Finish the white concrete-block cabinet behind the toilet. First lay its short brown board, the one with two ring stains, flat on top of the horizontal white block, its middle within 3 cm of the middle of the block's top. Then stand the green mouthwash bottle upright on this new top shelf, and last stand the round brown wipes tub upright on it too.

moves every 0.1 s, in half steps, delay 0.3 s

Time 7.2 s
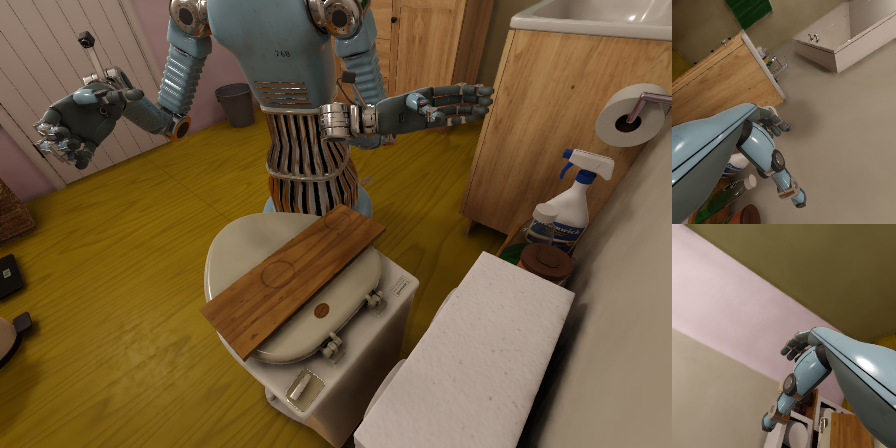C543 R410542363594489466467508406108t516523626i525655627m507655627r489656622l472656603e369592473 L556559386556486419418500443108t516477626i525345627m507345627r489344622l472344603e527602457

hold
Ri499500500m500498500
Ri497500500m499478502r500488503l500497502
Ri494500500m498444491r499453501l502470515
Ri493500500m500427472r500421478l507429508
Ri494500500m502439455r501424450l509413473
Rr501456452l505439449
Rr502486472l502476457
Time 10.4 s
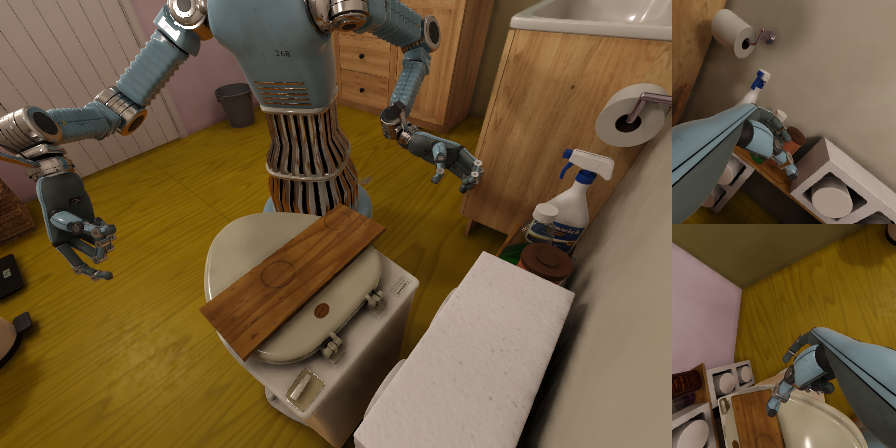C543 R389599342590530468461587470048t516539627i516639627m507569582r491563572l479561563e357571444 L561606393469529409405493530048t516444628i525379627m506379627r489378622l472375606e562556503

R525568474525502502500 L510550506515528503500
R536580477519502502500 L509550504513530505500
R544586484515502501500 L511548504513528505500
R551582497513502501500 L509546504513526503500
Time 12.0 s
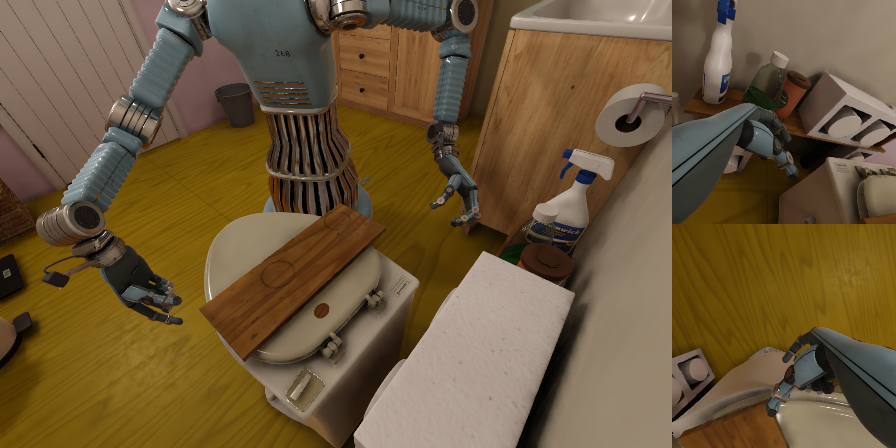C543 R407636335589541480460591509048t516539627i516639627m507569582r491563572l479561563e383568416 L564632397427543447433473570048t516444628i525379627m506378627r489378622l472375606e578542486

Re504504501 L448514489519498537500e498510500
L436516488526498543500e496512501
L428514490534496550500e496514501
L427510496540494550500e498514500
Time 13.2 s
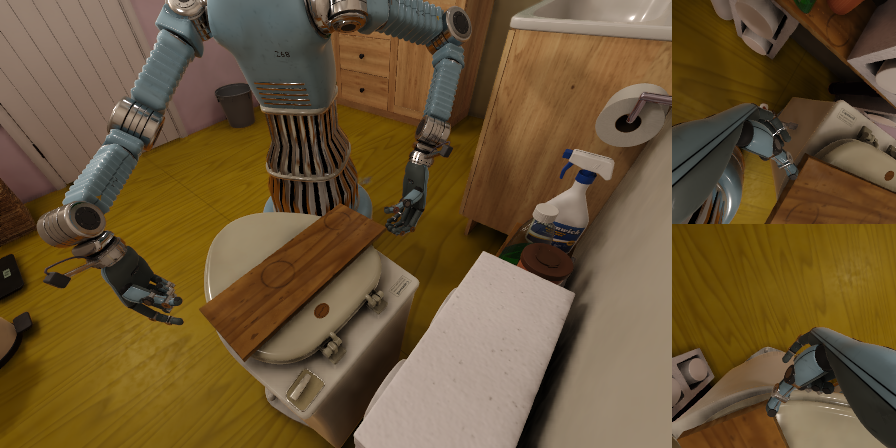C543 R407636335589541480460591509048t516539627i516639627m507569582r491563572l479561563e383569416 L529636398415515449478403509048t516444628i525379627m506378627r489378622l472375606e575550486

L495496513516494500500e498506498
L497496507508498500500e499504496
hold
L500500500
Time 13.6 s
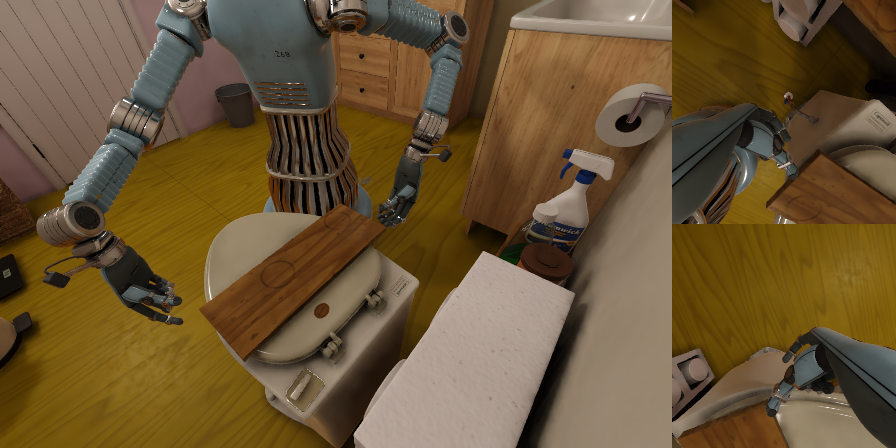C543 R407636335589541480460591509048t516539627i516639627m507569582r491563572l479561563e383569416 L526636403419524446482403483048t516444628i525379627m506378627r489378622l472375606e574552485

hold
hold
R502500502500502500500t499505500i500495500 L490500490t500496499i500505500m500505500r500505500l500506500
L477498479500500502500
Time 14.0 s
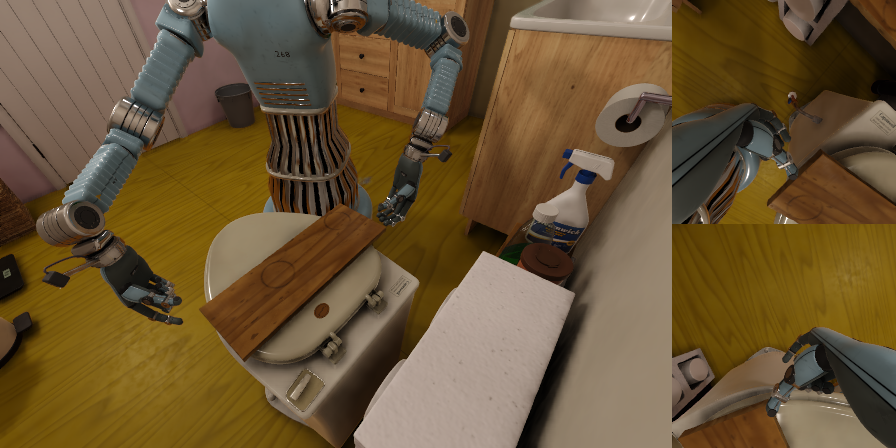C543 R408635335589541480460591509048t516539627i516639627m507569582r491563572l479561563e383569416 L526636403419525446482403481048t516444628i525379627m506378627r489378622l472375606e574553485

R502500502t500505500i500495500 L471498470t500496499i500505500m500505500r500505500l500506500
R504498501t500505500i500495500 L470498468t500495499i500505500m500505500r500505500l500506500
R506500501t500505500i500495500 L473500471t500495499i500505500m500505500r500505500l500505500
R506500499t500505500i500495500 L476500477t500495499i500505500m500505500r500505500l500506500
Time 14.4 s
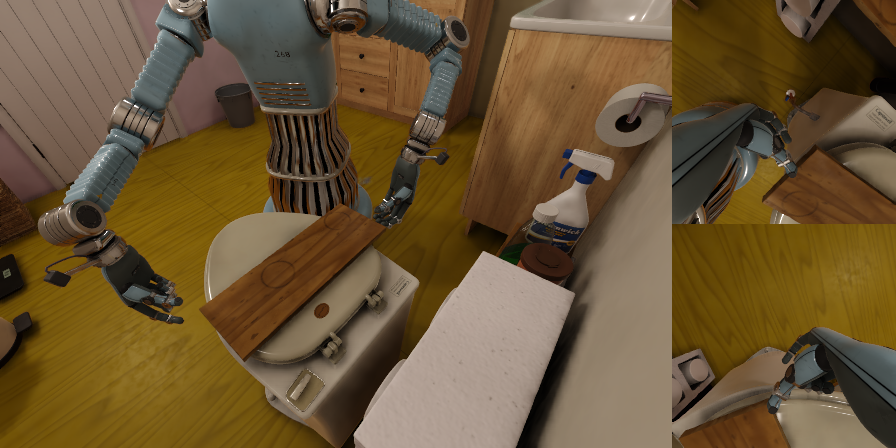C543 R408636335589541479460591509041t516544628i516634627m507569582r491563572l479561563e383569417 L523636400419525446483403481040t516440627i525383627m506383627r489382622l472380606e574555483

R504498499t500505500i500495500 L484500485t500495501i500505500m500505500r500505500l500505500
R504498499t499505500i500495500 L492498492t500495500i500505500m500505500r500505500l500505500
R506500499t499505500i500495500 L497498495t500495500i500505500m500505500r500505500l500505500
R506500499t499505500i500495500 L497500497t500495499i500505500m500505500r500505500l500505500
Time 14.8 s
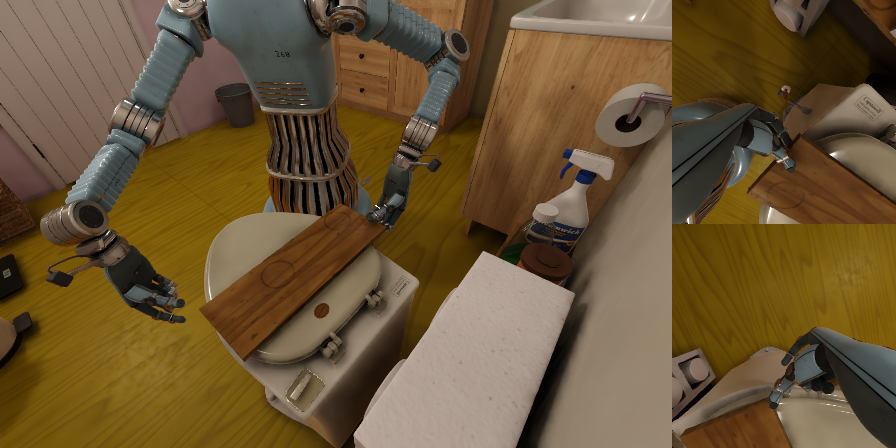C543 R409636335589541479460591509034t517549628i516629627m507569582r491563572l479561563e384569417 L518636395419525447483403481029t516434626i525388627m506388627r489387622l472386606e574561477

R506498499t500505500i500495500 Li500505500m500505500r500505500l500505500
Ri500495500 L498500498i500505500m500505500r500505500l500505500
R504500499t500504499i500495500 Lt499502502i500505500m500505500r500499500l500505500
R508500500t500504499i500495500 L498498498t500504501i500501500m500500499r500501500
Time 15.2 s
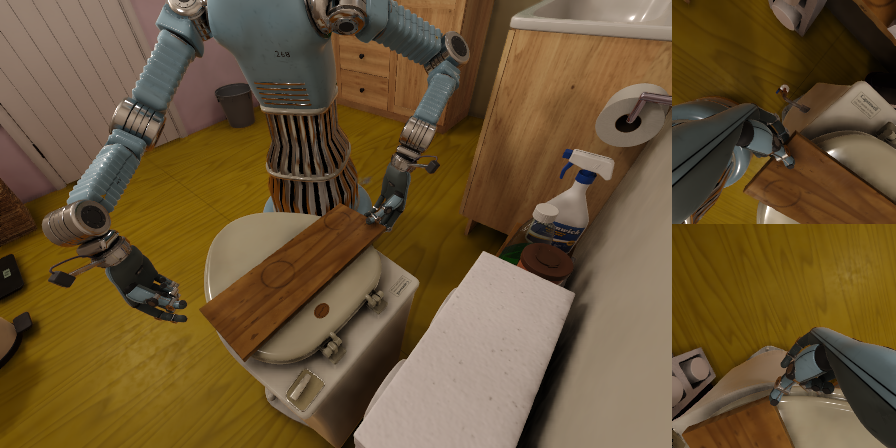C543 R410636335589541479460591509025t516554628i516622627m507570582r491563572l479561563e384569416 L516636393419525447483403481016t517427626i525395627m506395627r489394622l472393606e573562476

R524500497t499504499i500495500 L498498498t500495499i499503499m500501499
R537500492t499505499i500495500 L497498497t501486496i499506498m500503499r500502499
R539498489t499505499i500495500 L494500493t501482494i498511496m500506498r500503499
R533498492t499505499i500495500 L491500490r500504499
